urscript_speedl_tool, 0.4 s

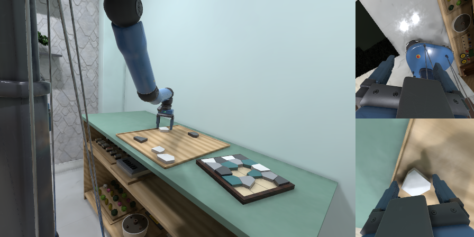R -53 340 1172, 0 100 0, 98 0 -22, 82. L -645 315 847, 0 100 0, 100 0 6, 94. Base. Camera 1133, 2 23 97, 99 -11 0

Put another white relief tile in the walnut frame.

speedl(in_tool([0.000, 0.000, 0.000, 0.00, 0.00, 0.00]), a=5) # right
rq_move(80) # right
speedl(in_tool([0.000, 0.000, 0.000, 0.00, 0.00, 0.00]), a=5) # left
rq_move(0) # left
set_base([0.000, 0.000, 0.000])
